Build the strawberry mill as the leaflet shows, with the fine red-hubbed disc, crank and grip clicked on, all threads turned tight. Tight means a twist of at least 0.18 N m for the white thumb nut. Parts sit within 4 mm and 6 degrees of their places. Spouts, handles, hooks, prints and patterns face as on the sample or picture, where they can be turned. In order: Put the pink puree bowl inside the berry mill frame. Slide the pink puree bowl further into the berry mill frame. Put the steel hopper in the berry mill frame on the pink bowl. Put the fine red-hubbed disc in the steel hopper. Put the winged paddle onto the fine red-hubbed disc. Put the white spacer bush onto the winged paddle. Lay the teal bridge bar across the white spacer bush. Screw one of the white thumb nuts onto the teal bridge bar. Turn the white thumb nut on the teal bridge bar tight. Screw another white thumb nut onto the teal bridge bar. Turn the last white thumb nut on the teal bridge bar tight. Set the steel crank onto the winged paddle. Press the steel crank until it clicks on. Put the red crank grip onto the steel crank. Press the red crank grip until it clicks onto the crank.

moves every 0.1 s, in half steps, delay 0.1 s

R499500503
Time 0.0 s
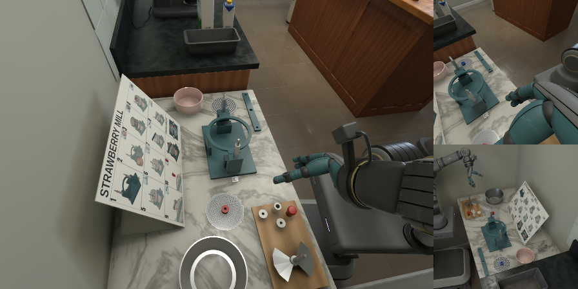C553 R534586299431568524564543564080t513490603i518589604m503590605e621578274

B499496500
B495485500
B490470500
B485457500
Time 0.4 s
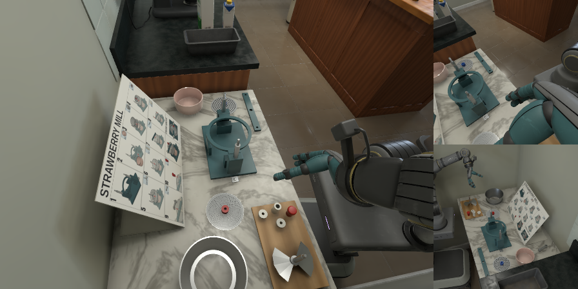C553 R535586302431568525564542564080t513490603i518589604m503590605e622578276

B482449500
B481445500
B482446500
B484452500
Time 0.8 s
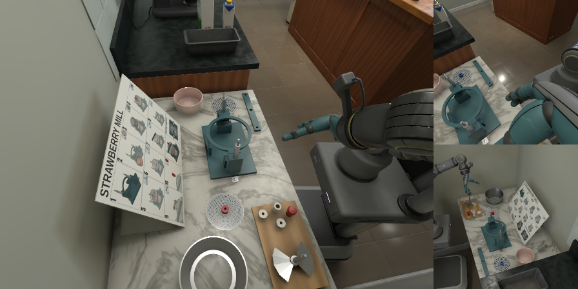C553 R544586325431568524564543564080t513490603i518589604m503590605e630578296

B487463501
B491476501
hold
hold
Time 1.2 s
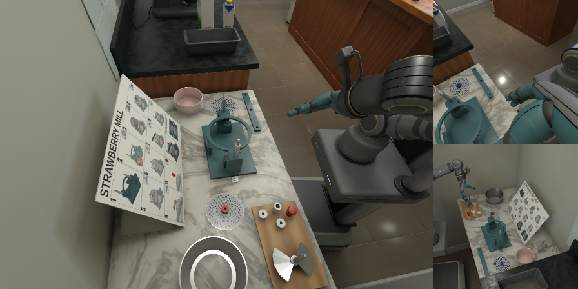C553 R549586339430568524564543564080t513490603i518589604m503590605e636578313

hold
hold
hold
hold
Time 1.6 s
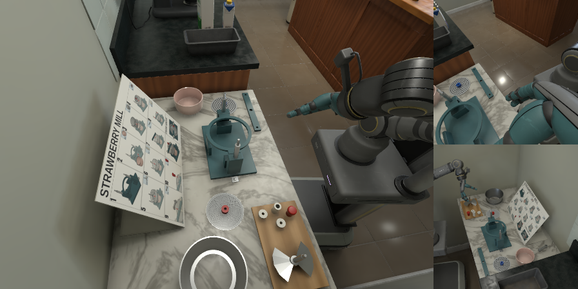C553 R548586338431568524564543564080t513490603i518589604m503590605e636578313

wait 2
R496496504499494498500
R489490505496486497500
R482484509495474494500
R475476512493464490500
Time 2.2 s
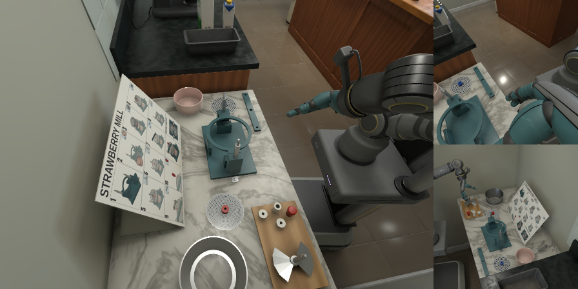C553 R548585338430569521562543566080t513490603i518589604m503590605e636577314

R469470518492452488500
R462464521492442488500e496454547
R456458529491430491500e495450556
R451454536494420492500e492448569
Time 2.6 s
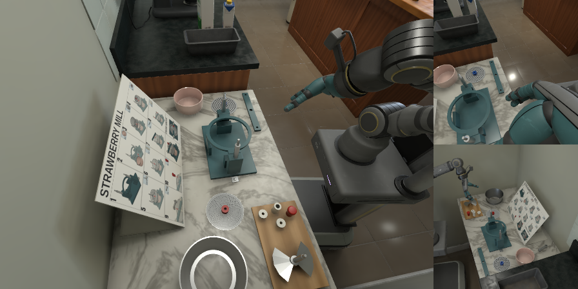C553 R543581340432574498544542579080t513490603i518589604m503590605e635571320

R447450546496414496500e490444583
R444450557499408498500e487444596
R440452568502404504500e482446607
R437458580507400510500e477454616
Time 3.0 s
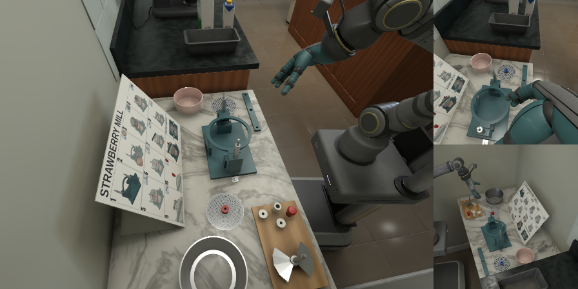C553 R534572346444575465502544590080t513490603i518589604m503590605e633562333

R433468594512400519500e475462624
R429480609517402525500e469474631
R426496622522408531500
R425514631529414535500
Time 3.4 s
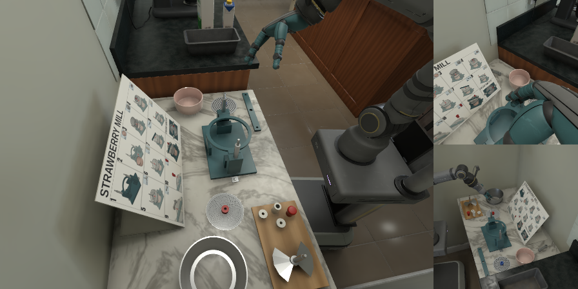C553 R524567361465574443448535578080t513490603i518589604m503590605e629554353

R422534639533420539500
R420558645538428541500
R421580647541436542500
R422600644543444541500e451552621
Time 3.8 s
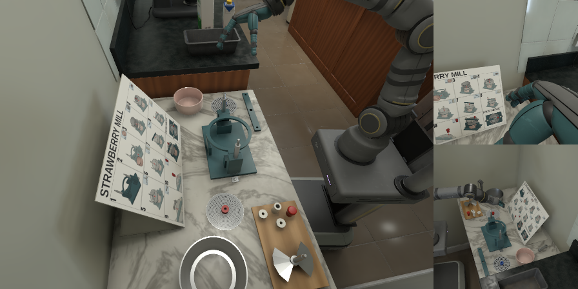C553 R511573384475578444413507549080t513490603i518589604m503590605e621556377

R427618637546452539500e452562609
R432632628549460536500e452570597
R437644616549468531500e457576588
R444648604549474527500e459578579
